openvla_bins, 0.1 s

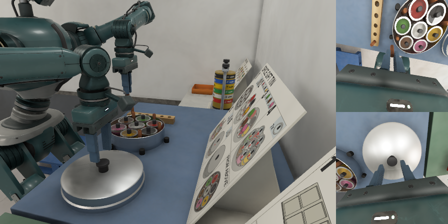R -158 91 523, -1 93 36, -25 35 -90, 45. L -149 -81 815, 0 93 37, -26 35 -90, 10. Base. Camera 365, 0 -93 -36

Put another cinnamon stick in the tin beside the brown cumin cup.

128 128 128 128 128 128 105 121 136 115 128 128 128 1 128 128 128
